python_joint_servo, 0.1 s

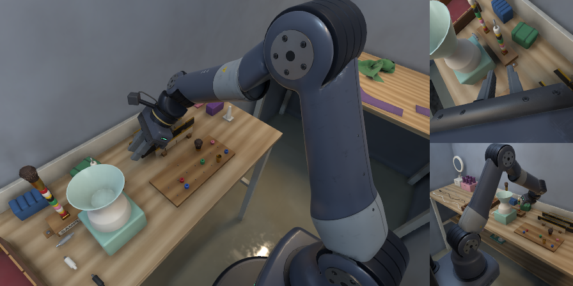R joints 12 42 82 -129 -55 -104, 607 24 154, 32 58 -75, 87 -49 0, 24. Torso joints 512. Base. Camera 225 267 659, 33 -59 -73, -82 -56 8
arm.servo_j([0.217, 0.741, 1.424, -2.254, -0.953, -1.812])
arm.gripper.move(0.024)
torso.move(0.512)
base.move(0.000, 0.000, 0.000)

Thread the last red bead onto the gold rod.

arm.servo_j([0.258, 0.659, 1.667, -2.094, -0.743, -1.876])
